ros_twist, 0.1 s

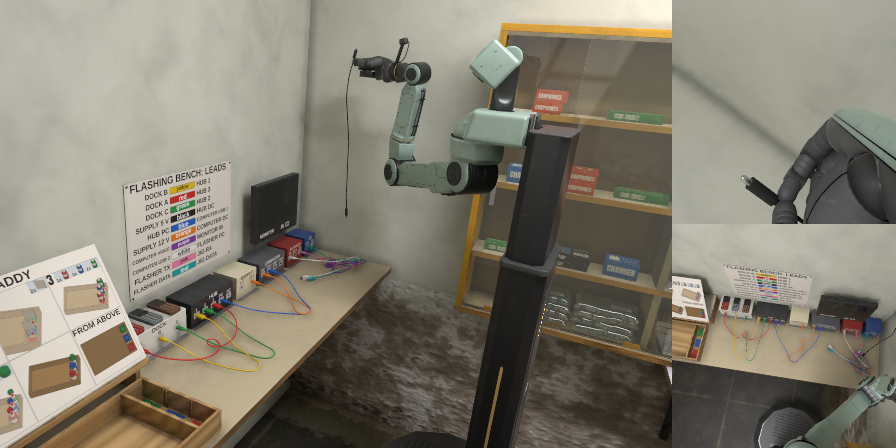R 626 -235 811, 91 42 0, 42 -91 0, 0, tips 22 46 129, 25 63 131, 8 53 80, -14 50 72. Base. Camera -286 1391 817, 47 -83 -31, -85 -51 7

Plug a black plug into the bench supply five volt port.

twist: {linear: {x: 0.000, y: 0.000, z: 0.000}, angular: {x: 0.00, y: 0.00, z: 0.00}}
gripper: {position: 0.000}
thumb: {thumb_x: 0.000, thumb_y: 0.000, thumb_z: 0.000}
index: {index_x: 0.000, index_y: 0.000, index_z: 0.000}
middle: {middle_x: 0.000, middle_y: 0.000, middle_z: 0.000}
ring: {ring_x: 0.000, ring_y: 0.000, ring_z: 0.000}
cmd_vel: {linear: {x: 0.000, y: 0.000}, angular: {z: 0.00}}
